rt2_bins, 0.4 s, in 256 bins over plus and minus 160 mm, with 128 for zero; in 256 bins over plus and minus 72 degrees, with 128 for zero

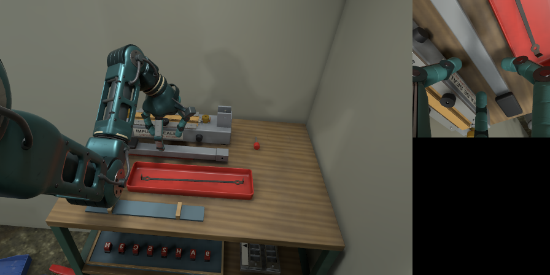R 531 -109 71, 1 0 -100, -43 90 -1, 64, tips 0 -40 152, 35 20 152, -35 20 152. Base. Camera -88 -204 574, 78 -3 -63, 0 -100 4

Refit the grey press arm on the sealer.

0 128 128 109 128 129 128 144 128 128 128 128 128 128 128 128 128 128 128 128
